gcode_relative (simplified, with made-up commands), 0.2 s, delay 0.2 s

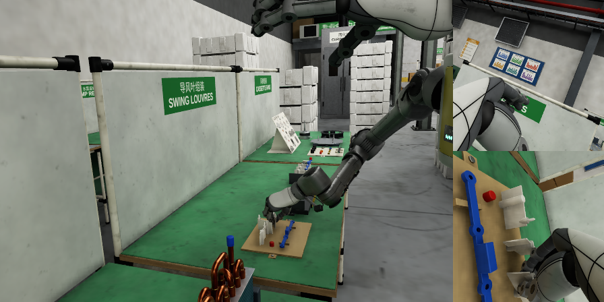R 529 -402 41, 15 -55 -82, 98 20 5, 0, tips 17 41 134, 25 58 135, 7 56 135, -11 43 70. L 556 346 607, 57 -75 -33, -81 -43 -40, 104, tips 9 10 133, 25 -112 135, 6 -113 135, -11 -113 131. Base. Camera 635 777 557, 5 -98 -21, -100 -4 -5

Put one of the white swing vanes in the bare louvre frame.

T1 G91 G1 X0.0 Y0.5 Z16.7
T1 M100 (ring) 0.0 0.0 -1.0
